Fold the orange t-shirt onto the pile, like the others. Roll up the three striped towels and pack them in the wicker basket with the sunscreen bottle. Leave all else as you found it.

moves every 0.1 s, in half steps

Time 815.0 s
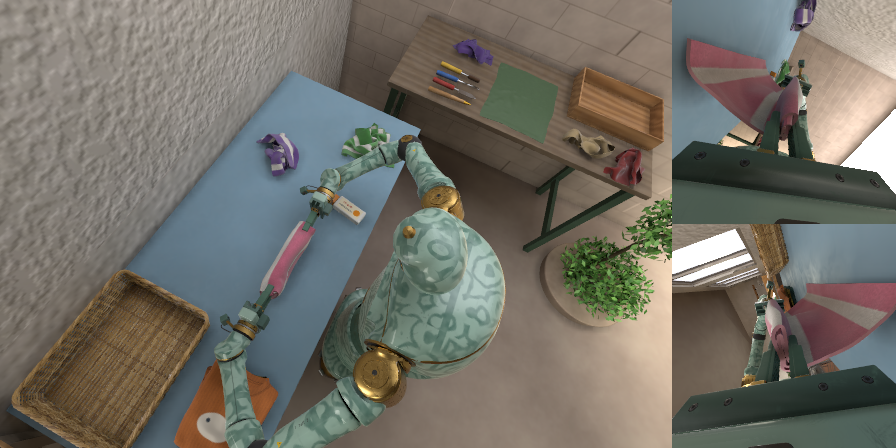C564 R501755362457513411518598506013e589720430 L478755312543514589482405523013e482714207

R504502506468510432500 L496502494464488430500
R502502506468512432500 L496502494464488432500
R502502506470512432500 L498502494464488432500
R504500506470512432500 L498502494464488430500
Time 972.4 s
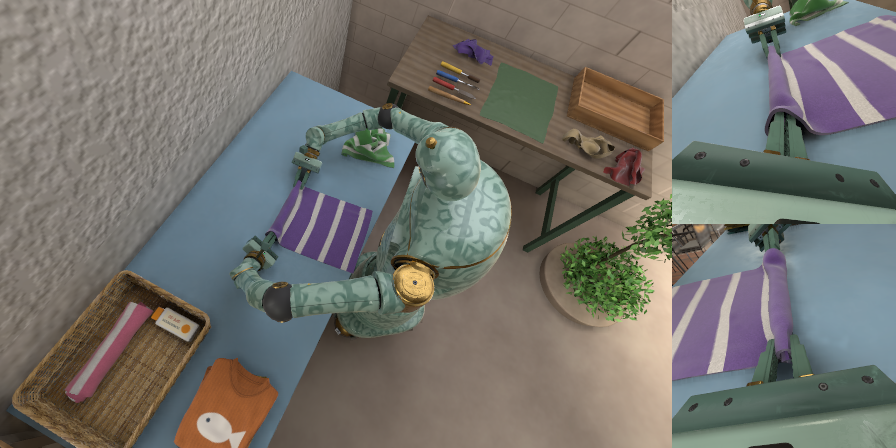C564 R492783421468550419406494533018e577728473 L474780368533541585573547450003e489701290

R500500500500500500491
hold
hold
R502500500500500500494
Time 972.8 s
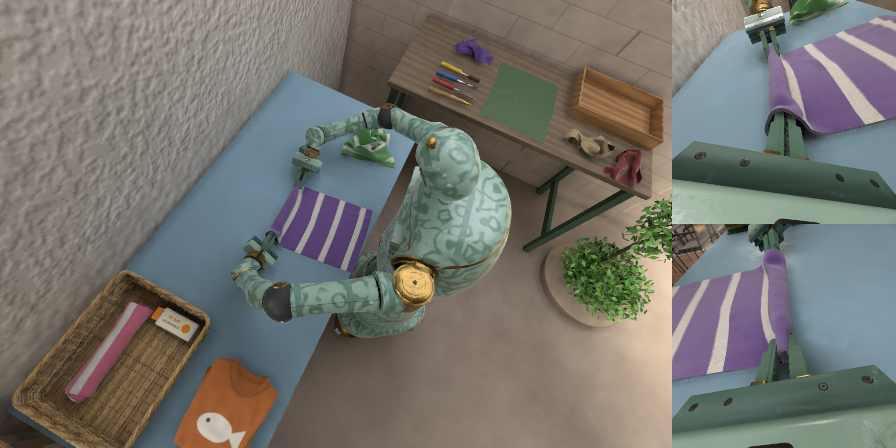C564 R492783421468550419406494533013e577728473 L474780368533541585573547450003e489701290

R502500500500500500494
R500500500500500500494
R500500500502500500494
R502500500502500500495
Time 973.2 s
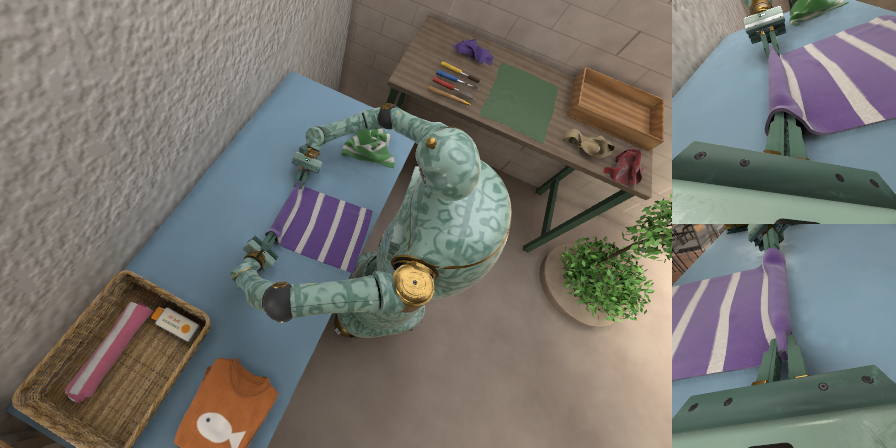C564 R492783421468550420406494533011e577728473 L474780368533541585573547450003e489701290

hold
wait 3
L502500500500500500510
L502500500500500500507
hold
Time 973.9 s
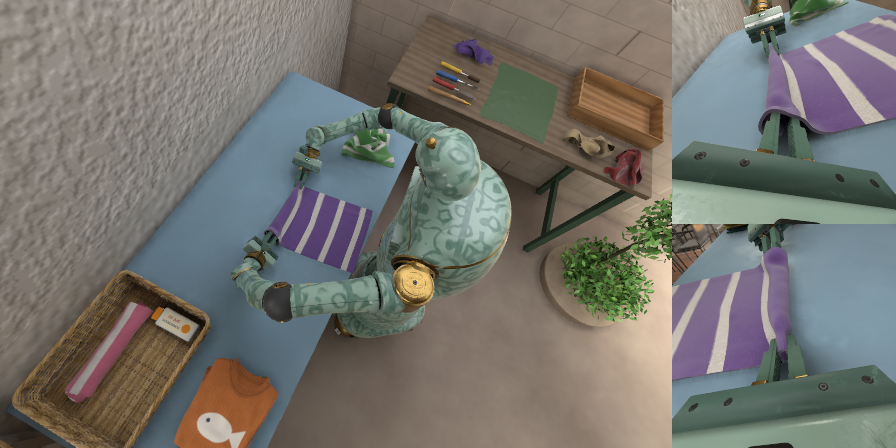C564 R493783421468550420406494533011e577728473 L474780368532541585573547450013e489701290

L500498500500500500497
hold
hold
L500498496
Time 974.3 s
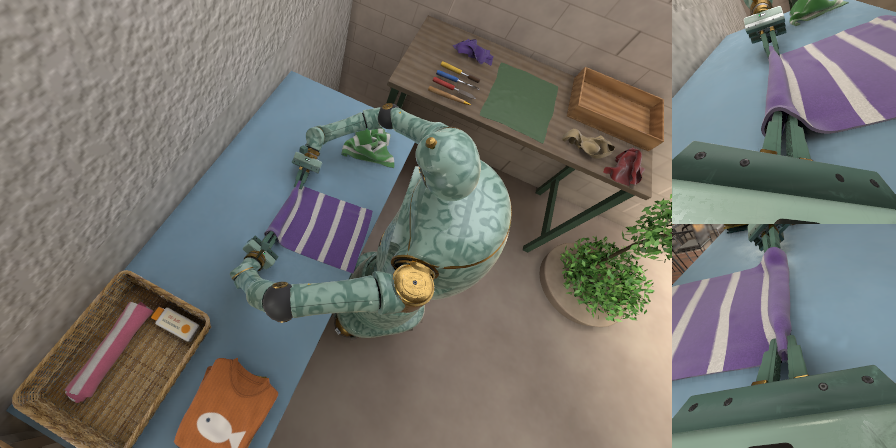C564 R493783421468550420406494533011e577728473 L474780368533541585573547450008e489701290

L496492488500502504500
L492488482500504508500
L492486478502506510505
L492488478504506510500
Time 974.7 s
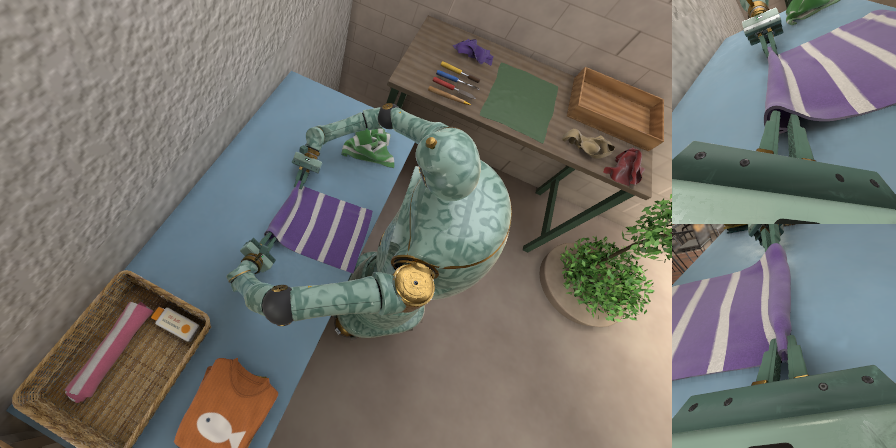C564 R493783421468550420406494533011e577728473 L472778364533542584568552448013e489699288

L492488478504506510496
L492486480504506510500
L496478486506508516500e504496472
L498470492510510520500
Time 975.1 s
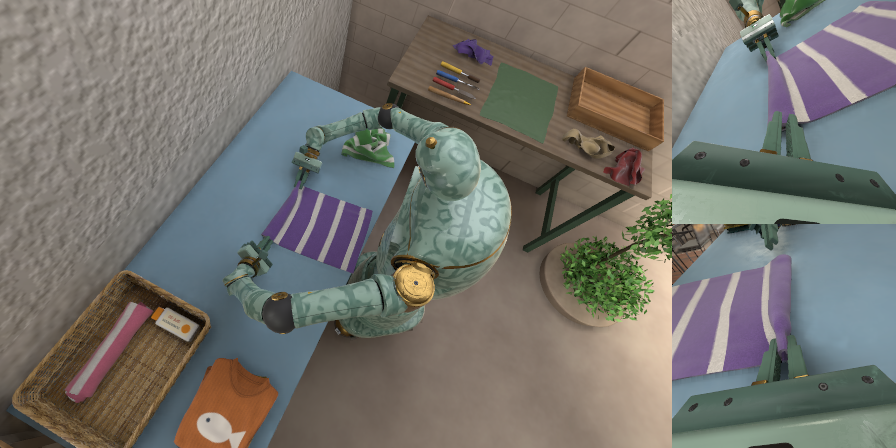C564 R493783421468550420406494533011e577728473 L470774360533542585559561447008e490698283

L498466494510512522500
R500500500 L498466494510512522500
L498466494510510522500
L500466494510512522500e506490476
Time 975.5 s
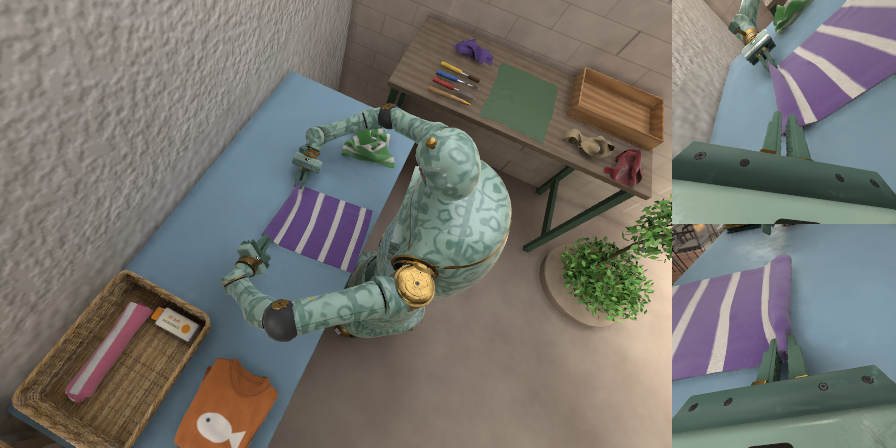C564 R492783421468550420406494533011e577728473 L470767359533541585543574448008e491694278

L498466496510512522500e508496472
L498472496512514526506
L500482498520524546500
L502494500528532566504e510524476
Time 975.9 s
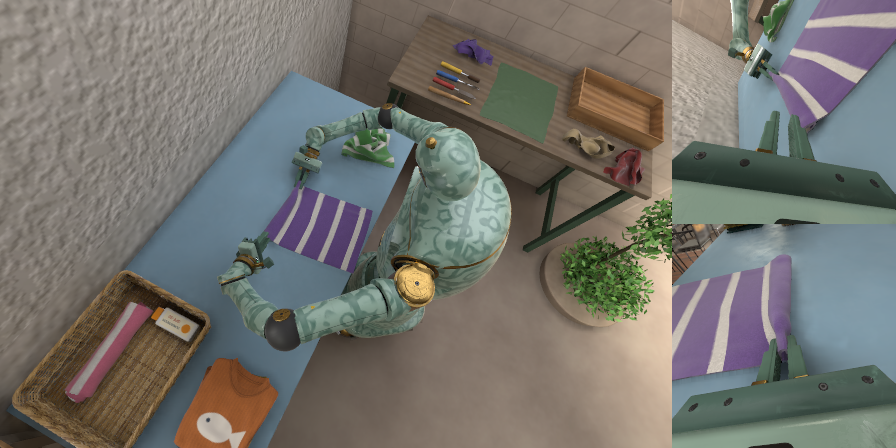C564 R492783421468550420406494533011e577728473 L470762359533541585510588454018e492694273

L502500500530536574500
L500500498530536576505
L500498500530536576500
L502498500530536574504
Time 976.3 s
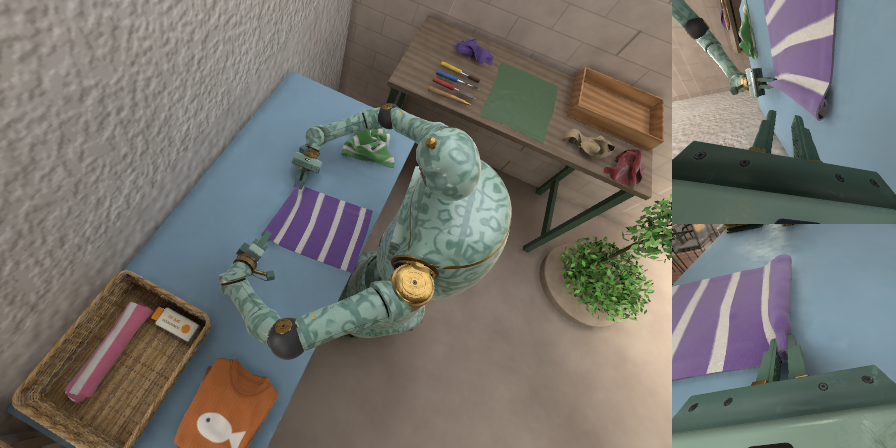C564 R492783421468550420406494533011e577728473 L470762359533541585448583480027e494700269

L502500500530536574500
L500500500532536574504
L500498500532536576500
L500498500530536576505
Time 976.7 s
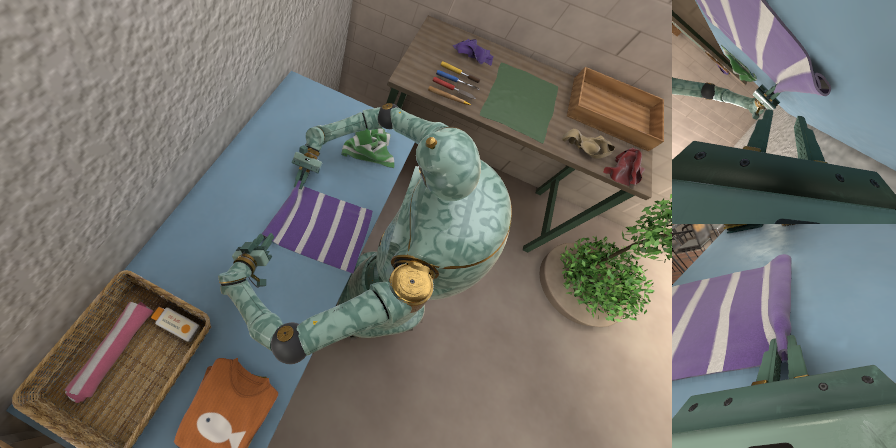C564 R492783421468550420406494533011e577728473 L470762358533540585410541516036e496704267

L500498500530536576500
L500500498530536576504
L502500498530536576500
L502500500530536574504
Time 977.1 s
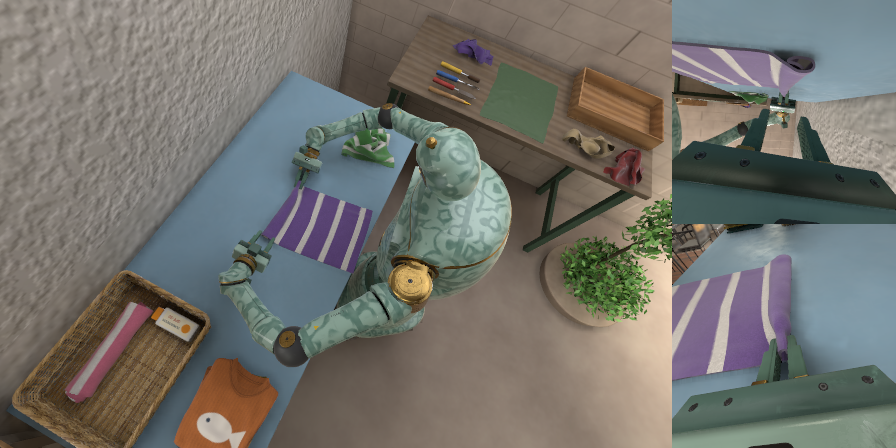C564 R492783421468550420406494533011e577728473 L470762358534541585413480544044e497708266

L500500502532536576500
L500498502532536578505
L502498500532536578500e504508496
L502498498532538580504
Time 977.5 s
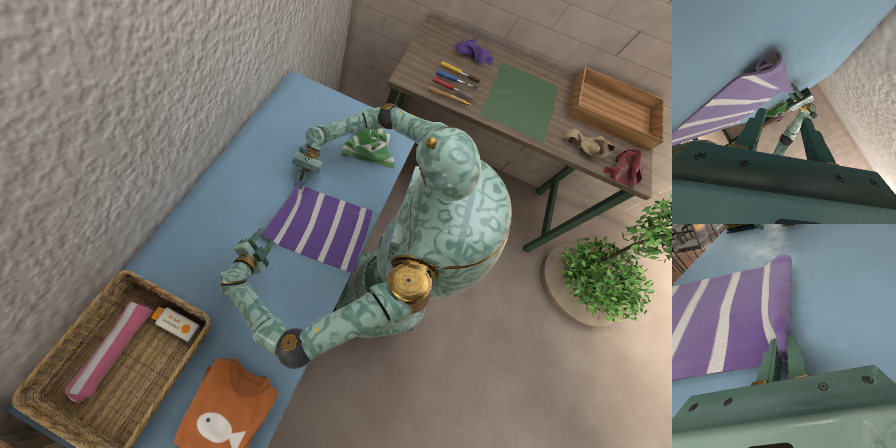C564 R492783421468550420406494533011e577728473 L470762358533540585457426552053e498711265

L500500500532538580500
L500500500532538578504
L502500500532536578500
L500498500532536578504
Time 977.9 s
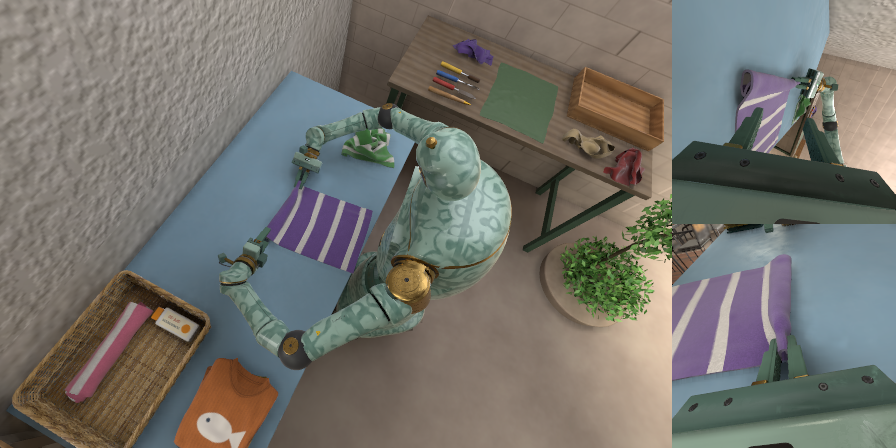C564 R492783421468550420406494533011e577728473 L470762358533541585515409538057e499715264

L500498500530538578500
L502500500530538578505
L502500500532536578500
L500500500534538580504
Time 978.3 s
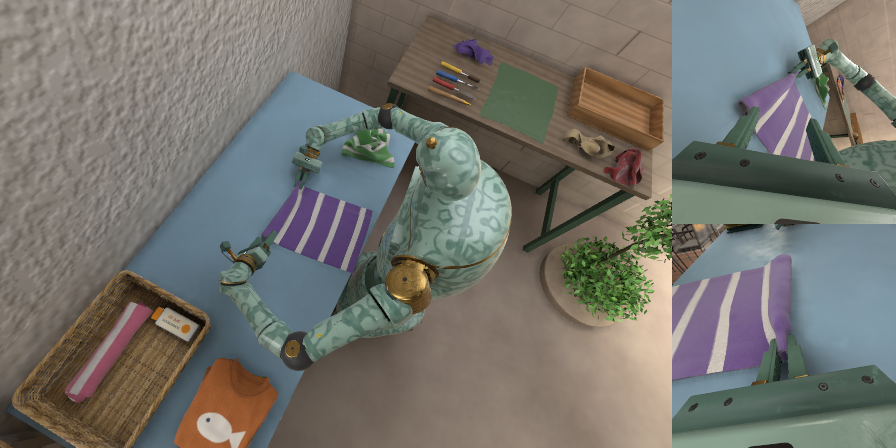C564 R492783421468550420406494533011e577728473 L470762358533541585577436500070e501718264

L500500500532538578500e502506500
L502502502528534574500
L504514512518526554500
L508530522506518534500
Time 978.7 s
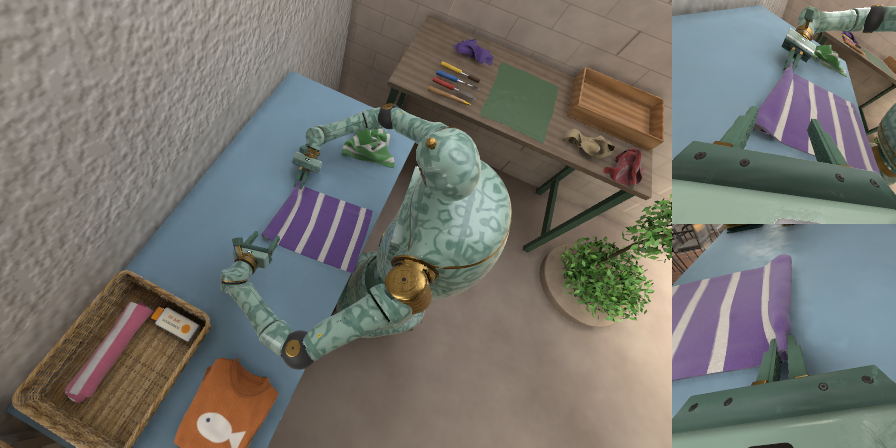C564 R493783421468550420406494533011e577728473 L470764360533543584594481472070e501720265

L508534528502514528500
L506534526500512526500
L506536526500512526500
L506532524502510524500
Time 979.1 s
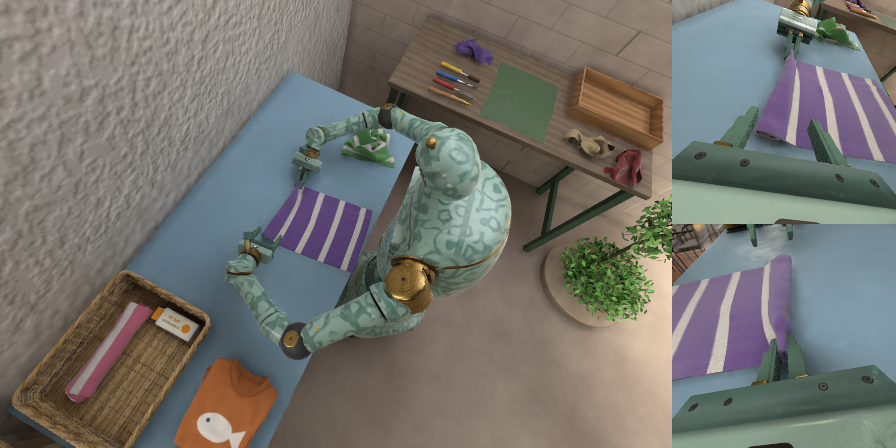C564 R492783421468550420406494533011e577728473 L471772366532549581593501463070e500723270

L504518514500506514500
hold
hold
L500500500500500500500
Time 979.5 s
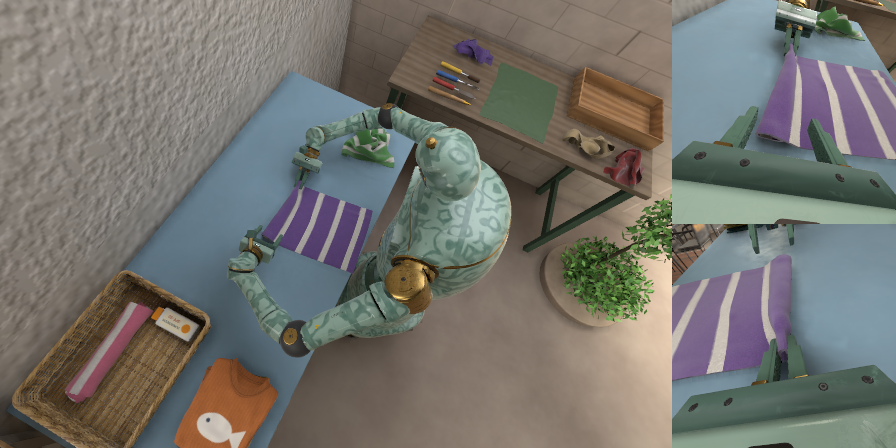C564 R492783421468550420406494533011e577728473 L472774367532550581592504461070e500724272

L498508504
L496518508500500502497
L496522510
L496522510502502502500
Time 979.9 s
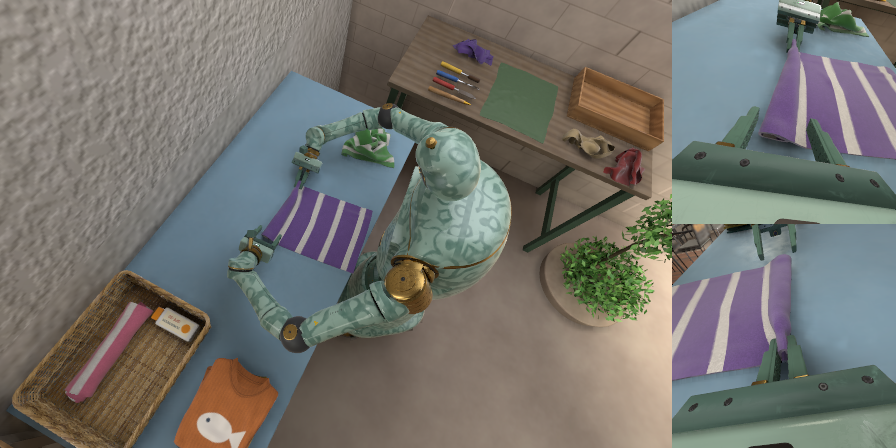C564 R492783421468550420406494533011e577728473 L471778369532550581592505461067e499726274

L498520508
L500520504
L502518502
L502516504
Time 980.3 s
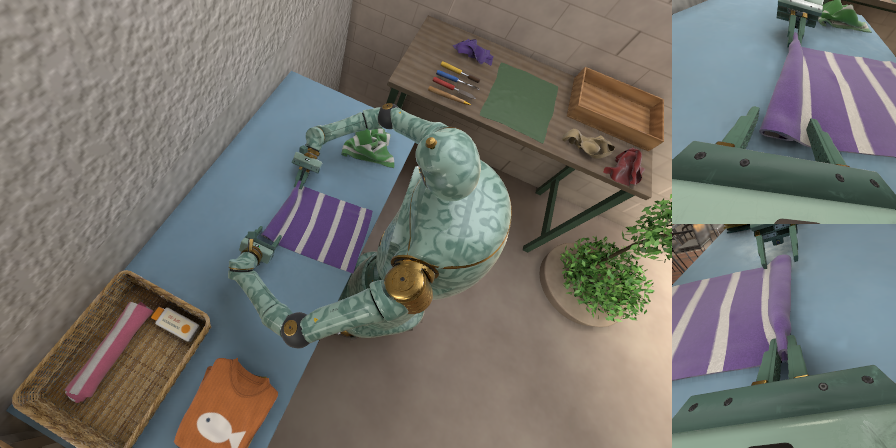C564 R492783421468550420406494533011e577728473 L471782370532550581592506460067e500728278

L500510502
L500504500
hold
hold
L500500500498500500490
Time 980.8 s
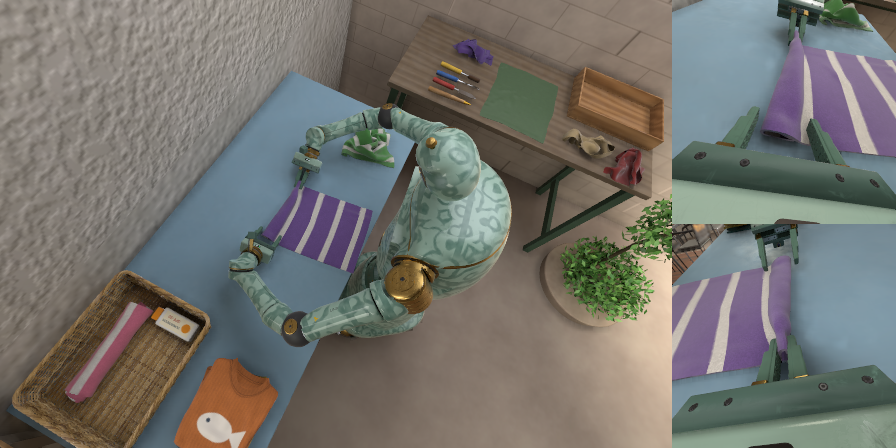C564 R492783421468550420406494533011e577728473 L471783370532550581592506460067e500729278

hold
L500500500500500502500
hold
L500500500500500500490
hold
